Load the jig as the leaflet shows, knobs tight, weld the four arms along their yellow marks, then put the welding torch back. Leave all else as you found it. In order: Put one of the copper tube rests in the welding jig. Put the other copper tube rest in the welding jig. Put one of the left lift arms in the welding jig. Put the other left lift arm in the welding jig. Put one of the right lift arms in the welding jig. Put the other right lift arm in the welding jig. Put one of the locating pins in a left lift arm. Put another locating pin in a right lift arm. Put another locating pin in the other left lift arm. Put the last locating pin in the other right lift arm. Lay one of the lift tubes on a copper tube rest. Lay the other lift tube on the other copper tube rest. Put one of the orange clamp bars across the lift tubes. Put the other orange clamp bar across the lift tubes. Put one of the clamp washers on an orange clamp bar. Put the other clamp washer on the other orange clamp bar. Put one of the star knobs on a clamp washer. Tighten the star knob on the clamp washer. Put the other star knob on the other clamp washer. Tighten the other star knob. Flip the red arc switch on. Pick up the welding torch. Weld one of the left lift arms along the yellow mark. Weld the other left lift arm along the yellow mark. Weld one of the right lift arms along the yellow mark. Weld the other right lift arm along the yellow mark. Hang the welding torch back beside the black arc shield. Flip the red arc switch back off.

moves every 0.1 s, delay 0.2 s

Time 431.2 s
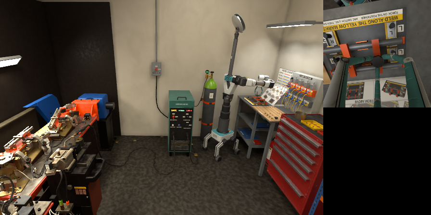C521 R885719956499600500576501565032t500480698i521511699m480513699e872651869

R499498500500575500500t500527490i462481483m533477485
R499498499499575500500i461481482m534477484
R499498499499576500500
R499498499499576500500
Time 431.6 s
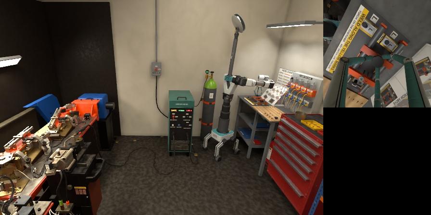C521 R885719957499600500600501500032t500480698i521511699m480513699e872652869

R499498498500576500500
R498498498500575500500t500528489m533476484
R498498497500575500500
R498498498499575500500i460483483m532477485
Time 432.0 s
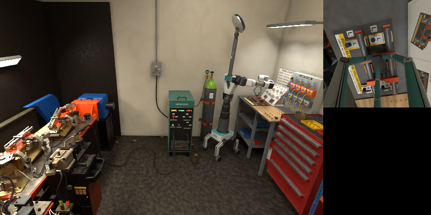C521 R886720957499600501559501419032t500479698i521510699m480513698e872654869

R498498498499575500500
R497498498499575500500
R497498498500575500500
R496498498500576500500
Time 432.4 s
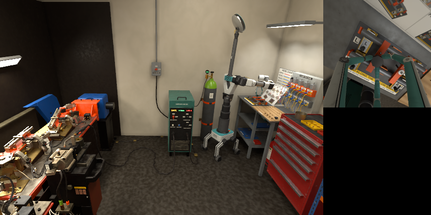C521 R886720957500600501481501402032t500478698i520510699m480511699e871655869

R496498498500576500500i462485483
R496498499500576500500
R496498499500575500500
R496497500500575501500i464484484m535480484
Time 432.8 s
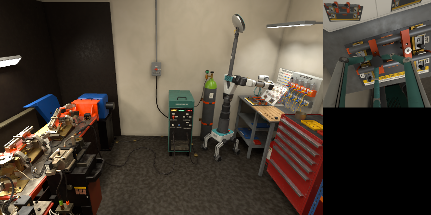C521 R886720957501600501421501439032t500478698i519510699m479510699e871657868

R496497500500575501500
R496497501500575501500i466482485m537480484
R496497501500575500500
R497497501500575500500
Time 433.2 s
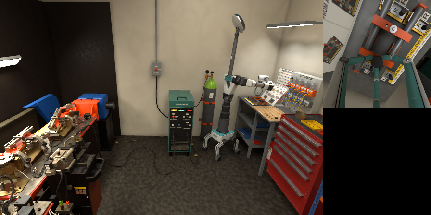C521 R886720956500600500404500527032t500479698i518511698m477510699e871660869

R497497501499575500500
R497497501500575500500i466481484m537480483
R498497501500571500500
R498497501500552500500
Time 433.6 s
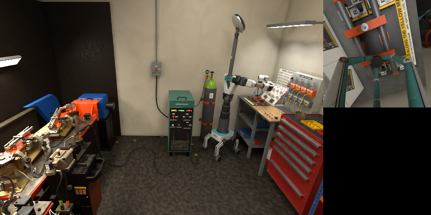C521 R886720956500600500454500589032t500479698i518511699m478511699e870662870

R498497500500530500500
hold
R498497500500504500500
hold
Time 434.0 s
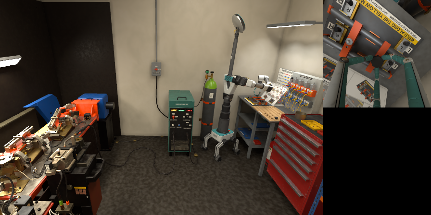C521 R885720956500600500498500600032t500479698i519511699m478511699e870664870

Ri465480484m537479483
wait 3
R498496500
hold
hold
Rt500514496i482489494m520489494
Rt500499500i499500500m500500501
Ri501500500m499500500
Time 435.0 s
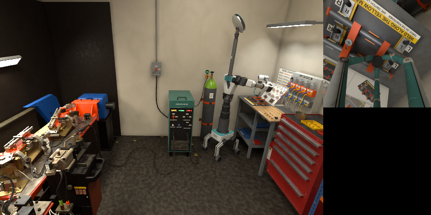C521 R885720956500600500499500600032t500479698i519511699m478512699e870664870

Rt500499500i501501500m499500500
Rt500499500i501501499m499500499
Rt500498500i502501499m499501499
Rt500496500i503501500m498502499
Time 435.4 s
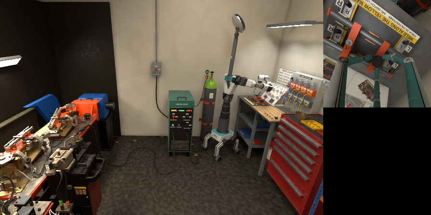C521 R885719956500600500499500600038t500477698i521513699m475513700e870663870

Rt500497500i502501500
Rt500497500i503502500m499501500
Rt500497501
Ri502501501
Rt500498501
R499500500500488500500
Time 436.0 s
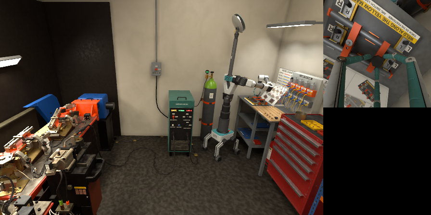C521 R885719956500600500499500600047t500471699i526515699m473515699e870663870

R499500500500466500500
R499499500500445500500
R499498500500432500500
R498499500500427499500
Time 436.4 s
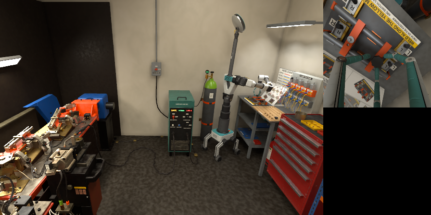C521 R885719956500600500472500596048t500470700i526515700m473515699e870663870

R498499501500425499500
R498499501500425499500
R499499501500425500500
R499498500500425500500
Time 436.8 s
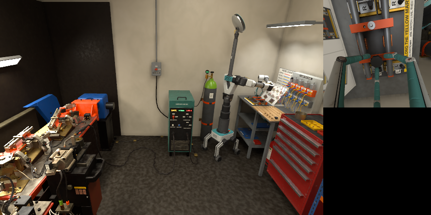C521 R885719956501600500411500546048t500470700i526515700m473515699e871660869

R499498500500425500500
R499498500500424499500
R498499500500424499500
R498499501500425500500
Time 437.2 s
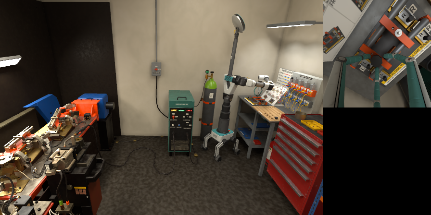C521 R885719956500600500406500466048t500470700i526515700m473515699e871658869

R499499501500425500500
R499499500500425500500
R499499500500425500500
R498499500500425500500
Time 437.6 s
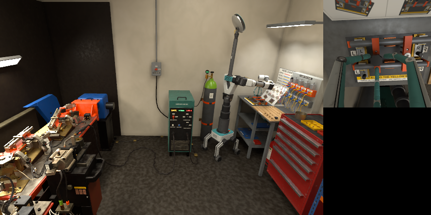C521 R885719956500600501462500408048t500470700i526515700m473515699e871656869

R499499500500425500500
R499498501500425500500
R499498500500424500500
R498499500500424500500
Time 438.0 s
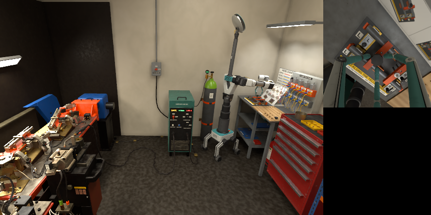C521 R885719956499600500542500409048t500470700i526515700m473515699e872654869

R498499501500424500500
R498499501500425500500
R499499501500425500500
R499499500500425500500
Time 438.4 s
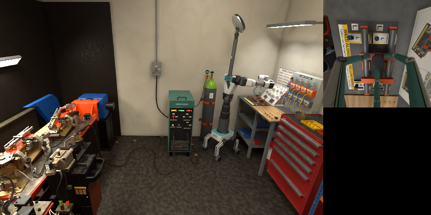C521 R885719956499600500595501470048t500470700i526515700m473515699e872652869

R499498500500425500500
R498498500500425500500
R498499500500425500500
R498499501500437500500
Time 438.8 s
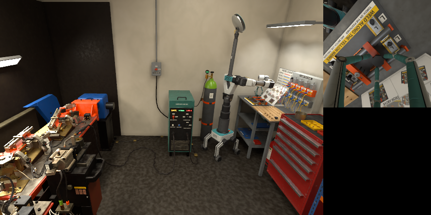C521 R885719956500600499587500549048t500470700i526515700m473515699e872651869

R499499501500459500500
R499498501500480500500
hold
hold
